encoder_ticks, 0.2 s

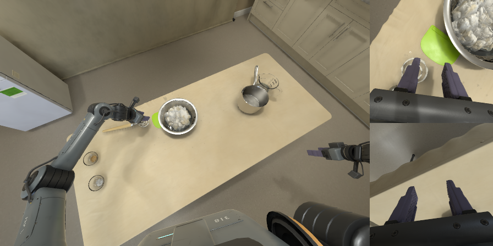R joints 94 124 -112 93 -61 3 61, 143 -710 953, 20 -1 -98, 4 100 0, 55. L joints 51 34 -61 75 -61 -19 -123, 593 160 894, 26 -35 -90, -80 -60 0, 42. Torso joints 507. Base. Camera 214 -13 1614, 35 -9 -93, -24 -97 0
3114,3464,774,3106,1351,2077,2742,55,2631,2436,1357,2899,1360,1830,653,42,507,0,0,2048

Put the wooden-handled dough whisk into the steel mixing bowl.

3114,3464,774,3106,1351,2077,2742,55,2645,2481,1336,2876,1362,1893,523,42,507,0,0,2048
